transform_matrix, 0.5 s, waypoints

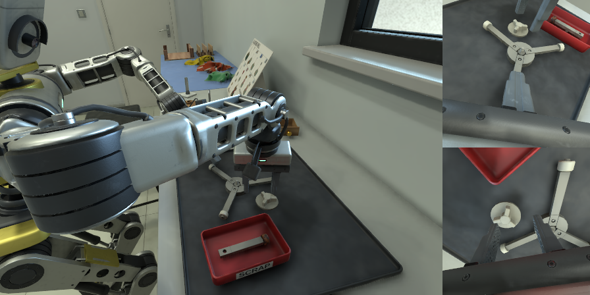R 451 -399 54, 10 8 -99, -78 63 -2, 51. L 423 -242 53, 18 -82 -55, -98 -21 0, 0. Base. Camera 179 -692 414, 43 73 -53, 85 -53 -4
right matrix: -0.623 -0.776 0.098 0.451 -0.772 0.630 0.084 -0.399 -0.127 -0.024 -0.992 0.054; gripper: 0.051
left matrix: 0.116 -0.977 0.178 0.423 -0.534 -0.213 -0.818 -0.242 0.837 0.000 -0.547 0.053; gripper: 0.000
base: 0.000 0.000 0.000

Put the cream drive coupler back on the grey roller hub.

right matrix: 0.369 -0.929 0.006 0.467 -0.929 -0.369 0.011 -0.411 -0.008 -0.010 -1.000 0.053; gripper: 0.056
left matrix: 0.116 -0.977 0.178 0.423 -0.534 -0.212 -0.818 -0.242 0.838 0.000 -0.546 0.053
